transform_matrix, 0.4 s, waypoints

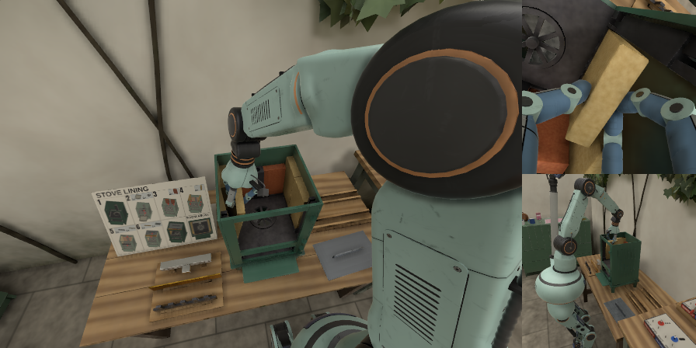R 387 210 374, -10 21 -97, -1 98 21, 17, tips 0 -26 147, 8 9 143, -7 9 143. Base. Head -10 49. Camera 48 196 875, 64 -12 -76, -18 -98 0
matrix: -0.995 -0.008 -0.096 0.387 -0.028 0.977 0.210 0.210 0.092 0.211 -0.973 0.374; gripper: 0.017; thumb: 0.000 -0.026 0.147; index: 0.008 0.009 0.143; middle: -0.007 0.009 0.143
base: 0.000 0.000 0.000
head: -0.182 0.858

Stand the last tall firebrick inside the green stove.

matrix: -0.996 -0.003 -0.090 0.387 -0.024 0.972 0.232 0.210 0.087 0.233 -0.969 0.374; gripper: 0.032; thumb: 0.000 -0.032 0.146; index: 0.019 0.014 0.144; middle: -0.018 0.014 0.144
base: 0.000 -0.001 0.000
head: -0.185 0.857
